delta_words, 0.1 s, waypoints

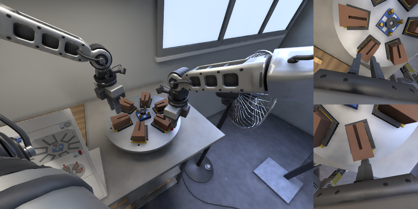R 72 378 315, 0 100 1, 53 0 85, 0. L -169 324 352, 0 100 0, 79 0 -62, 26. Base. Head 28 41. Camera 1351, 0 65 76, 100 0 0

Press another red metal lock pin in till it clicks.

R down 4 away 1 tipaway 0 open 10 L down 1 away 1 tipaway 0 B500500500 E500500
